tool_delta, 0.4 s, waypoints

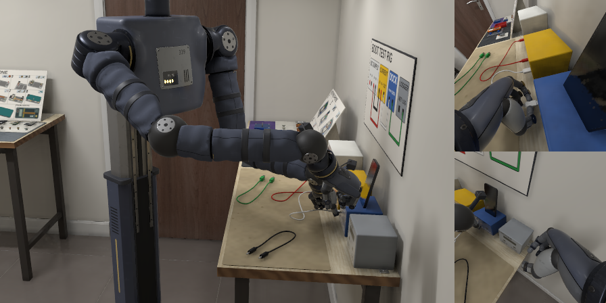R 270 485 1099, -6 93 36, 99 2 12, 11, tips 15 29 124, 15 66 126, 6 43 74, -10 40 66, -22 39 60. L 347 656 1411, 40 92 -1, 7 -4 -100, 2, tips 15 -34 106, 20 -57 108, 7 -45 63, -10 -43 56, -22 -42 51. Base. Camera 685, 0 30 95, 100 -1 0

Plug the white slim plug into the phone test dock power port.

R500501501500500500499t500499500i500500500m501499500r500500500l500500500 L507503503499500500499t503487493i501513492m500501500r500500500l501500501 B500500499
